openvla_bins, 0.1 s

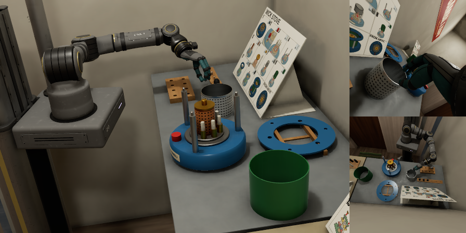R 103 -136 1556, 32 94 8, 43 -7 -90, 22, tips 12 22 104, 20 57 105, 5 56 105. Base. Camera 734, -10 -88 -46

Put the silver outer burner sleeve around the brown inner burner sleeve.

131 129 131 128 128 128 70 128 128 128 128 128 128 128 128 128 128 128 128
